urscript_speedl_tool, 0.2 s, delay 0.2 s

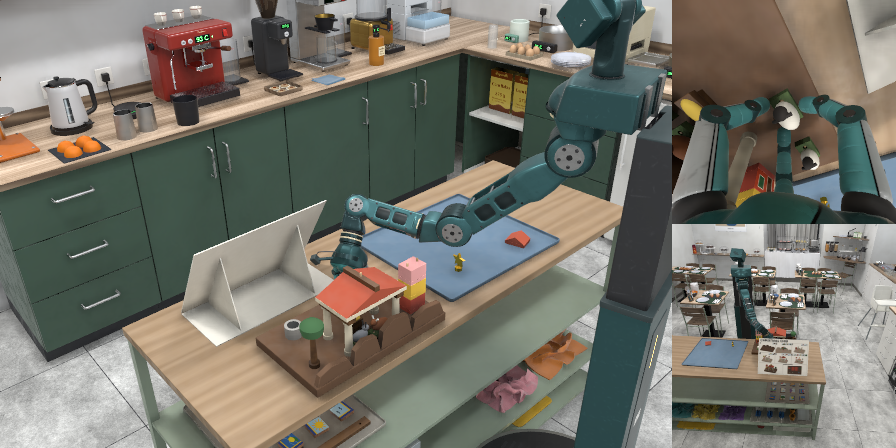R -8 1053 1488, -3 100 0, 36 1 93, 40, tips 0 -28 152, 25 15 152, -24 14 152. Base. Camera 1111, -2 49 87, 100 4 0

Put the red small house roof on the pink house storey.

speedl(in_tool([0.003, -0.001, -0.080, 0.00, 0.00, 0.00]), a=5)
rq_move(185)
set_thumb([0.000, 0.000, 0.000])
set_index([0.000, 0.000, 0.000])
set_middle([0.000, 0.000, 0.000])
set_base([0.000, 0.000, 0.00])
